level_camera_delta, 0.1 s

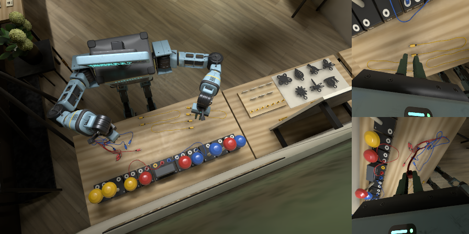R -300 1049 262, -2 100 -5, -82 1 57, 13. L 203 1204 448, -4 98 -18, -97 1 25, 16. Base. Camera 2208, 4 94 35, 100 -5 0

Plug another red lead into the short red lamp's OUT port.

R489470502486480508487 L500500500500500500500 B500500500
